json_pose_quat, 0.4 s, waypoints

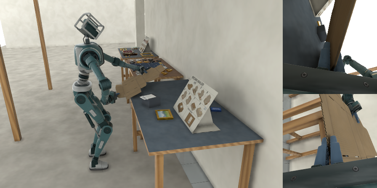R 273 -100 800, 64 77 -4, 9 -2 100, 5. L 596 118 937, 11 -99 6, -50 0 87, 3. Base. Camera 172 -2210 1567, 14 93 -34, 99 -16 -2
{"right": {"position": [0.273, -0.100, 0.800], "rotation": [0.208, 0.273, 0.667, 0.661], "gripper": 0.005}, "left": {"position": [0.596, 0.118, 0.937], "rotation": [0.692, 0.672, -0.139, 0.224], "gripper": 0.003}, "base": [0.000, 0.000, 0.000]}

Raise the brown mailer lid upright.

{"right": {"position": [0.279, -0.101, 0.837], "rotation": [0.068, 0.399, 0.699, 0.589], "gripper": 0.000}, "left": {"position": [0.587, 0.118, 0.952], "rotation": [0.676, 0.645, -0.211, 0.287], "gripper": 0.000}}
